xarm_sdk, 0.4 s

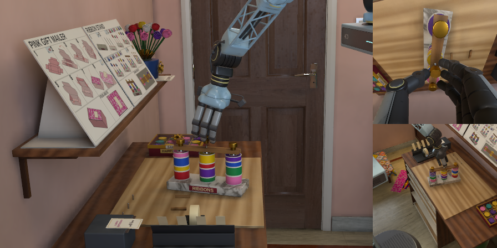R 673 22 208, 26 -7 -96, 37 93 3, 24, tips 0 -23 176, 30 17 177, 0 23 178, -30 17 177. Camera 800 1702 680, -3 -97 -25, -100 5 -4
arm.set_servo_cartesian([673.4, 22.2, 208.4, 178.2, 15.3, 157.9])
arm.set_gripper_position(132)
arm.move_thumb(0.0, -23.4, 175.7)
arm.move_index(30.3, 16.8, 177.3)
arm.move_middle(0.0, 23.5, 178.4)
arm.move_ring(-30.3, 17.1, 177.0)

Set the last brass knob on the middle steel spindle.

arm.set_servo_cartesian([672.6, 22.9, 197.7, 177.9, 15.7, 157.8])
arm.set_gripper_position(49)
arm.move_thumb(0.0, -17.4, 174.7)
arm.move_index(30.3, 16.0, 176.5)
arm.move_middle(0.0, 15.0, 175.5)
arm.move_ring(-30.3, 16.4, 176.4)
